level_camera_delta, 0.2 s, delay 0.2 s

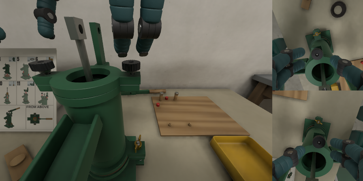R -10 5 140, -1 100 0, 23 0 -97, 41, tips 0 -29 145, 12 28 146, -12 29 146. L -142 -9 141, -1 100 0, 28 0 96, 41, tips 0 29 145, 12 -29 146, -12 -29 146. Base. Head 0 30. Camera 310, 0 50 87, 100 0 0

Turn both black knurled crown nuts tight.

R500500500500500500501t500500500i500500500m500500500 L514509500500500499501t500500500i500500500m500500500
